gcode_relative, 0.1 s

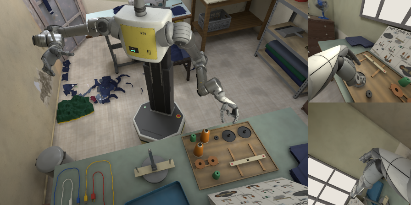R 532 -182 607, 23 97 8, 97 -22 -5, 104, tips 9 -10 133, 25 112 135, 7 113 135, -11 113 131. L 292 610 140, 71 13 -69, 18 -98 0, 26, tips 14 -21 134, 16 -81 135, 7 -47 80, -11 -44 71. Base. Camera 965 495 1104, -54 -29 -79, -37 92 -9

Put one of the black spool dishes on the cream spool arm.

T1 G91 G1 X0.5 Y-0.1 Z-0.2
T2 G91 G1 X-5.2 Y4.5 Z-15.7 A-0.1 B0.6 C0.9 S26.6
